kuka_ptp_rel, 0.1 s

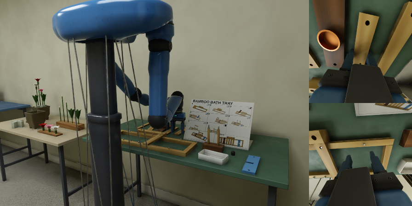R joints -8 -13 123 0 -110 0, 340 -179 891, 0 0 -100, 13 -99 0, 56. L joints -25 34 47 -1 -81 25, 572 -7 814, 0 1 -100, 1 -100 -1, 39. Torso joints 741. Base. Camera -860 -769 1306, 83 53 -17, 53 -85 -2

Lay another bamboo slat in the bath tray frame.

L: PTP_REL {A1 0.00, A2 -0.27, A3 0.77, A4 0.00, A5 -0.49, A6 0.00}
L: GRIP(29.6)
